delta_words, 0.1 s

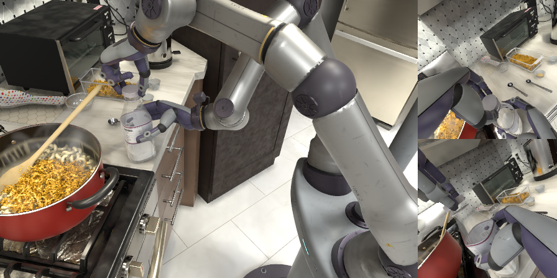R -158 491 622, -82 35 -45, -49 -1 87, 61, tips 17 14 137, 26 91 138, 5 91 138, -15 91 133. L -162 373 626, 2 100 10, 94 1 -35, 34, tips 18 -25 137, 25 -76 138, 5 -75 137, -11 -28 71. Camera 579, 4 64 77, 100 -6 0

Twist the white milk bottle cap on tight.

R right 0 tipaway 0 close 15t498510499i501495500m500495500r499498500 L left 1 down 1 away 2 tipnear 1 ccw 2 close 15t497479495i500511498m500507498r500500500
